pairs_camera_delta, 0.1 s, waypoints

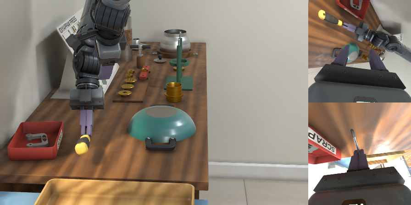R -192 84 1461, 2 96 -28, 100 -2 1, 5. L -134 -100 1325, -19 48 85, -21 -87 44, 60. Base. Camera 643, -1 -94 -35

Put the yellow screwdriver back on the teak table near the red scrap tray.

R: position x=-2 y=+7 z=+0 rotation rx=+3.2 ry=+0.9 rz=+0.9 grip=-5 | L: position x=-1 y=+0 z=+1 rotation rx=+0.0 ry=-0.2 rz=+0.0 | base forward=+0 left=+0 turn_left=+0.0
